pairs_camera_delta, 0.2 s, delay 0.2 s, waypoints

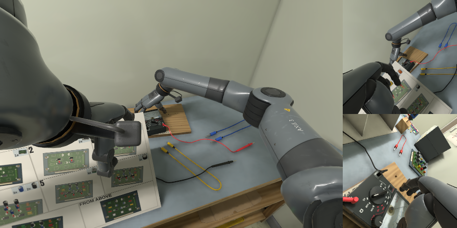R -96 3 729, -5 62 79, -95 21 -22, 96, tips 17 -20 119, 29 110 121, 6 113 121, -19 113 118. L -101 70 288, 0 78 62, -2 62 -78, 29, tips 17 -15 108, 27 -77 109, 6 -44 75, -13 -40 67. Base. Head -18 39. Camera 518, 0 -78 -63

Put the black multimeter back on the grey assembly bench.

R: position x=+0 y=+16 z=+12 rotation rx=+0.0 ry=+0.0 rz=+0.1 grip=-1 thumb thumb_x=+0 thumb_y=+1 thumb_z=-1 index index_x=+0 index_y=+3 index_z=-2 middle middle_x=+0 middle_y=+0 middle_z=+1 ring ring_x=+0 ring_y=+0 ring_z=+0 | L: position x=+0 y=+0 z=+0 rotation rx=-0.3 ry=+0.0 rz=-0.1 grip=+1 thumb thumb_x=+0 thumb_y=+0 thumb_z=+0 index index_x=+0 index_y=+0 index_z=+0 middle middle_x=+0 middle_y=+0 middle_z=+0 ring ring_x=+0 ring_y=+0 ring_z=+0 | base forward=+0 left=+0 turn_left=+0.0
